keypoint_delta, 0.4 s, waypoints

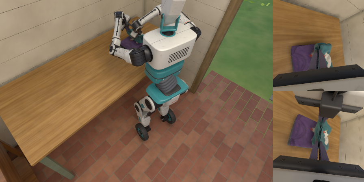R 27 891 1335, 5 76 65, 56 -56 61, 6. L -60 892 1421, 23 81 53, 57 -56 61, 5. Base. Camera 1053, 2 79 61, 100 -2 0

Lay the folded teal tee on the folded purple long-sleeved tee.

R480539481496505493502500499 L481539479496506495502499501 B500500500
